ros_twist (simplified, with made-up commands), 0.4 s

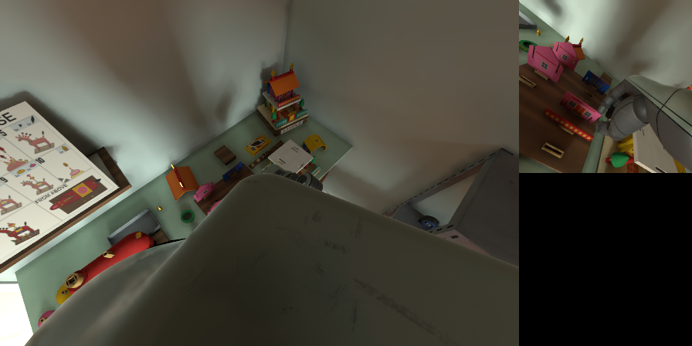R 171 -418 121, 13 -6 -99, 91 -38 14, 16, tips 20 38 149, 30 73 150, 8 74 150, -14 49 80. Base. Head -66 61. Camera 57 -60 909, 20 -44 -87, -91 -41 0

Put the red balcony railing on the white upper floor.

twist: {linear: {x: 0.020, y: 0.097, z: -0.065}, angular: {x: 0.00, y: -0.02, z: -0.01}}
gripper: {position: 0.012}
thumb: {thumb_x: 0.000, thumb_y: -0.001, thumb_z: 0.002}
index: {index_x: 0.003, index_y: 0.001, index_z: 0.002}
middle: {middle_x: 0.000, middle_y: -0.004, middle_z: 0.002}
ring: {ring_x: 0.000, ring_y: 0.000, ring_z: 0.001}
cmd_vel: {linear: {x: 0.000, y: 0.000}, angular: {z: 0.000}}
head: {pan: 0.00, tilt: 0.00}
